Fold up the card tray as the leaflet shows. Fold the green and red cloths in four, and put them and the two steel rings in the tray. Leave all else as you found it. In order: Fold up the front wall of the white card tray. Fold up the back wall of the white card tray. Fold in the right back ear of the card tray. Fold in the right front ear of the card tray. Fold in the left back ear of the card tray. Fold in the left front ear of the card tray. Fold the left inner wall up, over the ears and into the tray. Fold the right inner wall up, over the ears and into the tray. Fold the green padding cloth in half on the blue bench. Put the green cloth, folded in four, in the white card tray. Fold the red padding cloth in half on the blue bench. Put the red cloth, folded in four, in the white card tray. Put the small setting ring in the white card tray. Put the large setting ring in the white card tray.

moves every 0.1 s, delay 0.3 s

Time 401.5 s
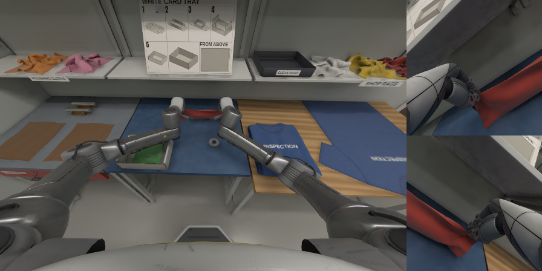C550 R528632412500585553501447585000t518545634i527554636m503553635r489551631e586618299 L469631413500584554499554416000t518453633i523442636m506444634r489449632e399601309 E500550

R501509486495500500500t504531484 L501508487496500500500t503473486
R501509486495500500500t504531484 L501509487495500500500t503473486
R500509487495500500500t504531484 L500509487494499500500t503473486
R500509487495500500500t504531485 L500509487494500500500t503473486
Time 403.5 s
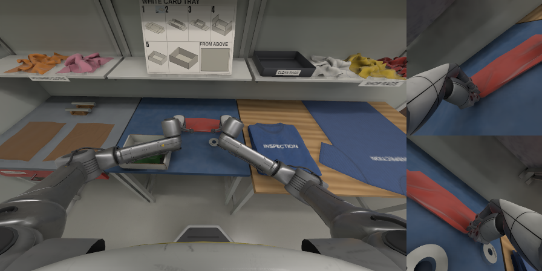C550 R529651389500598521501479598000t518546634i527555636m503553635r489551631e591622292 L470651389500598521499521402000t518452633i524441637m506444635r489449632e395604304 E500550

R500499498499500500500t502522489i495486494m502494496r500505501 L500499498499500500500t502481491i498517493m500504497r500495500
R500499497498500500500t499502497i498504500m502506500r500518503 L500499497498500500500t499500498i501501498m500493500r499485502
R500499496498500500500t497484500i498516500m502516500r500523501 L500499496498500500500t497517501i501487499m500488500r500478500
R500499496497500500500t497480501i498519499m502517500r500515499 L500499496498499500500t496522502i500484499m500482501
R501499496497500500500t497480501i499518499m501514499r500508498 L500499496497499500500t496522502i500484499m500486501r500490499
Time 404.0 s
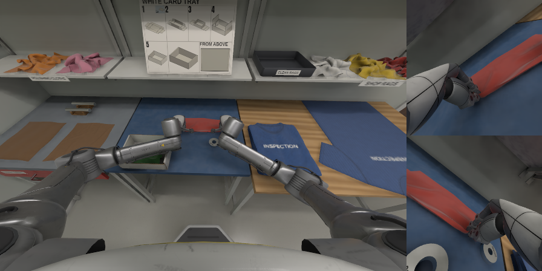C550 R529651389500598520501480598000t518545634i528555636m504553635r489553632e591622292 L470651389500598520499520402000t518453633i524441637m506444635r489447632e395604304 E500550

R501498496497500500500t499491501i499508500m501509500r500504499 L501498496497500500500t498510501i500493500r500495499
R500499496497500500500t500498500 L500498496497500500500t500502500m500498500
R500499497498500500500i500499500 L500499496497500500500i500501500
R500499496498500500500t500501500 L500499496497500500500e500495504
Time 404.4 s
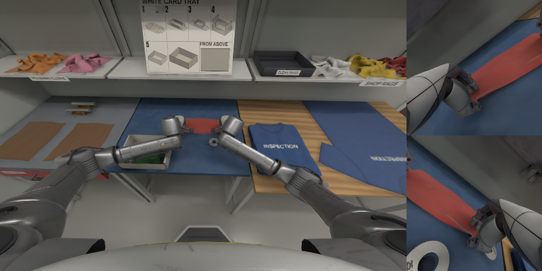C550 R529651387500599516501484599030t515526634i525575635m506571635r489573632e591621293 L470651388500599516500516401032t515474634i525425635m506426635r489426632e395604305 E500550

R500499496497500500500 L500499496t500499500
R500499496497500500500 L500499496498500500500
R500499496497500500500 L500499496497500500500
hold
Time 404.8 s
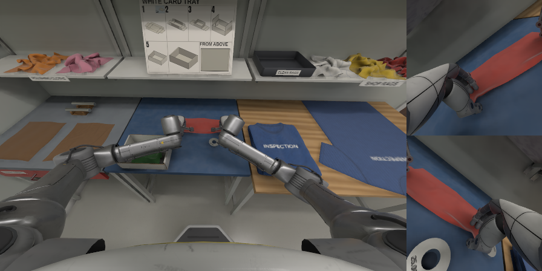C550 R529651386500599512501488599033t515526634i525575635m507575635r489575632e591621293 L470650386500599512500512401033t515474634i525425635m506425635r489424631e395602306 E500550

hold
hold
R500493499t500497500i500503500m500503500r500503500 L501483502499501501500t500503500i500497500m500497500r500497500
R500487500499500500500t499494500i500506500m500506500r500507500 L502469506498503501500t499506500i500493500m500494500r500494500
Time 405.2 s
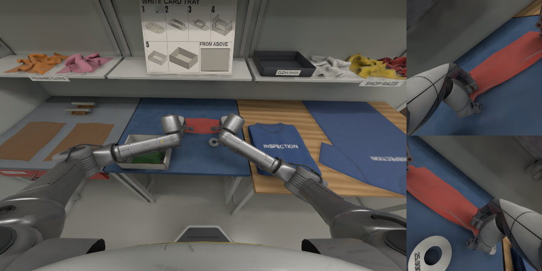C550 R529651385500600509501491600032t515526634i525575635m507575635r489575632e591621294 L470651385500600509500509400032t515473634i525425635m506425635r489424631e394602306 E500550

R501485501t499491500i500509500m500509500r500510500 L506473507499508501500t499509500i500490500m500491500r500491500
R501486501t498490500i500511500m500511500r500511500 L509487505500513501500t498511500i500489500m500490500r500490500
R502486500499499500500t498489500i500511500m500511500r500511500 L511494505500515502500t498511499i500489500m500489500r500489500e499486509
R503486499t498489500i500511500m500511500r500511500 L511496505501516502500t498511499i500489500m500489500r500489500e500486509
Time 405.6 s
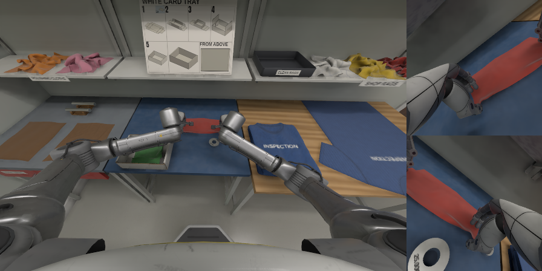C550 R529647385500600508501492600040t514522634i525579635m507579635r489580632e591620295 L470643387500600508496508400040t514477634i525421635m506421635r489420631e394598309 E500550

R505488499500498500500t499491500i500509500m500509500r500508500 L511496506501516502500t498511500i500489500m500489500r500489500
R507490498500496500500 L511496505501516501500m500492500r500492500
R508492497500495500500 L512496505501516501500t499505500
R509492497500494500500 L512495505501516501500
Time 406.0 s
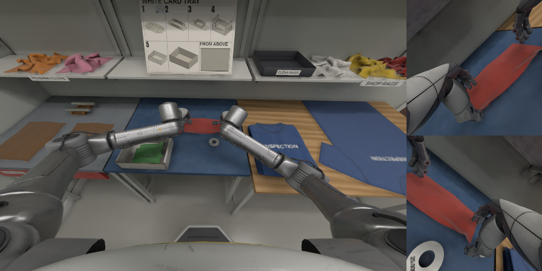C550 R530642385500600507500493600067t512509634i525593636m507593635r489594632e592618297 L475641389498600509474508404067t512490634i525407635m506407635r489407631e393592312 E500550

R510492497500494500500e515491500 L511496505501515502500
R510493497500495500500 L511496505501515502500
R510493497500495500500 L512497505500516501500
R509493497500495500500 L511498504500516501500
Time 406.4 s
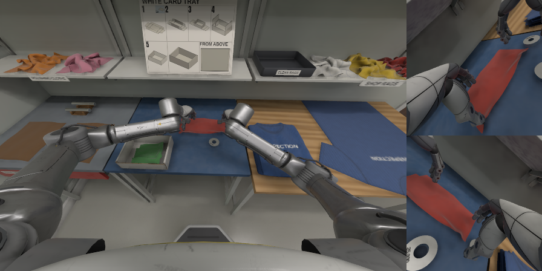C550 R533639384500600507492493599075t511506634i525596635m507597635r489596632e596616296 L480639392498599510451508413080t511497634i525401635m506401635r489401631e394587315 E500550

R510493497500495500500 L511499503501516501500
R509494496500495500500 L511501502501516500500
R508495496500495500500 L512502502501516500500
R507495497500495501500 L512503502501515501500
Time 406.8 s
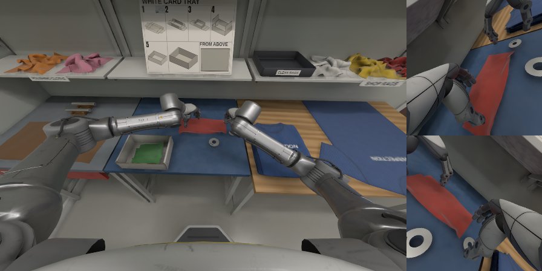C550 R537637384500600507485493599075t511506634i525596635m507597635r489596632e602612295 L484639394498599511434507425080t511497634i525401635m506401635r489401631e396581319 E500550

R506496497499495501500 L512502502501516501500
R505496497499494500500 L511502502500516501500
R505496497500495500500 L511502502500515501500e516481513
R506497497500495500500 L511502501501515500500
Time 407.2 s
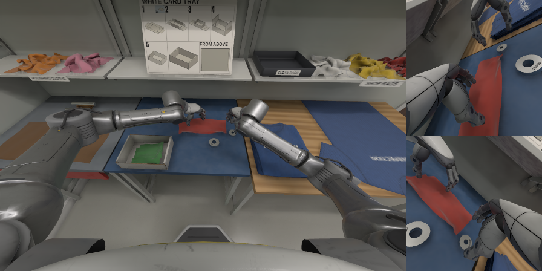C550 R541634382498600507477493597075t511506634i525596635m507597635r489596632e607610294 L490640396499599513417506445080t511497634i525401635m506401635r489401631e399576323 E500550

R505498497500495500500 L511502501501516500500
R505496498500495500500 L511502502500516501500
R505497497500495500500 L512501502500516501500
R504497497500495500500 L512502502501516501500
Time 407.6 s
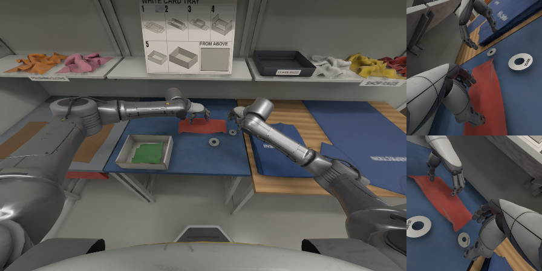C550 R542633381498600506470493595075t511506634i525597635m507597635r489596632e611608293 L494641397501599514407506463080t511497634i525401635m506401635r489401631e405569327 E500550

R505497497500495500500 L511502502501516501500
R504497497500495500500 L510501501501515501500
R502498498 L507500500500509501500
R501498499500499500500
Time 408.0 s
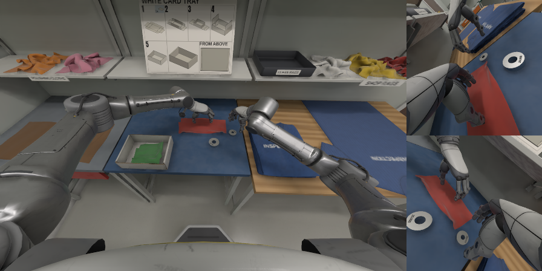C550 R545632381498600506462493592075t511506634i525597635m507597635r489596632e614606292 L500643399504599514401505489080t511497634i525401635m506401635r489401631e413568331 E500550

L499499499500500500500
hold
hold
L499503498
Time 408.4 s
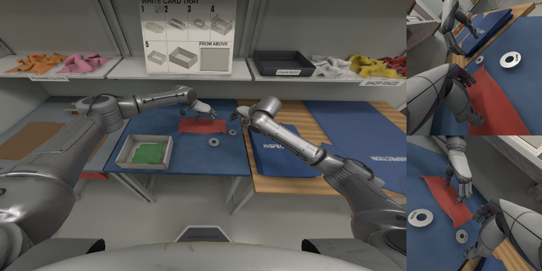C550 R546632380497600506459493591075t511506634i525597635m507597635r489596632e616604291 L502643399504599514400504501080t511497634i525401635m506401635r489401631e419570332 E500550

L499507498
L498508499500500501500
L498508500
L499508499
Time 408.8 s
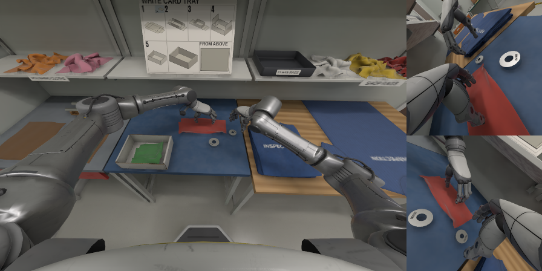C550 R546632380497600506459493591075t511506634i525597635m507597635r489596632e616604291 L502645399504599514400504500080t511497634i525401635m506401635r489401631e419571332 E500550

L499508498
L499507499
L499506499e507501501
L499506499e507502501
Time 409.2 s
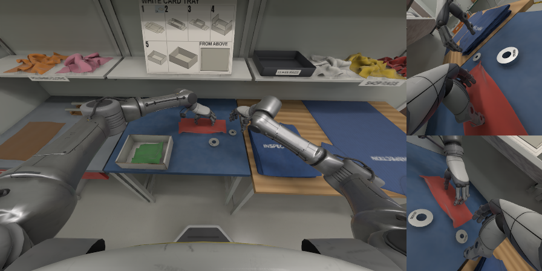C550 R546632380497600506459493591075t511506634i525596635m507597635r489596632e616604291 L502649399504599513400503501080t511497634i525401635m506401635r489401631e421573331 E500550

L499504499e506504500
L499502498
hold
hold
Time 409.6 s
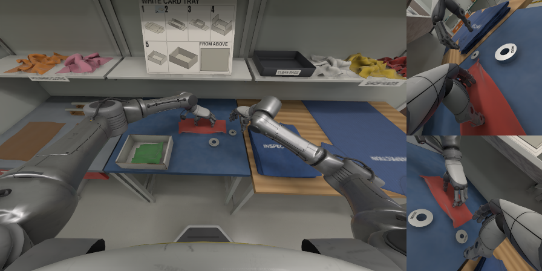C550 R546632380497600506459493591075t511506634i525596635m507597635r489596632e616604291 L502652399503599513400503501080t511497634i525401635m506401635r489401631e422574331 E500550

hold
R499499499 Lt501496500i500504500m500503500r500504500
Lt501493500i500508500m500507500r500508500
Lt502490500i500511500m500510500r500510500
Lt502488500i500511500m500511500r500511500
Lt502488500i500512500m500511500r500511500
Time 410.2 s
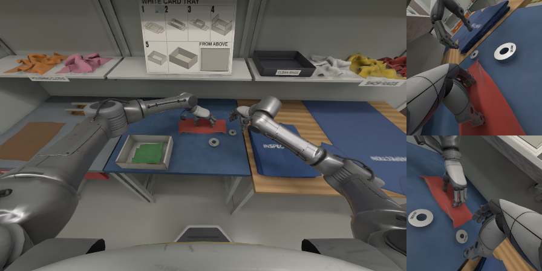C550 R546632380497600506459493591075t511506634i525596635m507597635r489596632e616604291 L502652399503599514400503501077t511496634i525403635m506403635r489403631e422575331 E500550

Lt502489500i500512500m500511500r500511500
Lt502490500i500512500m500511500r500511500
Lt501491500i500507500m500507500r500505500
Lt501492500i500505500m500505500r500505500
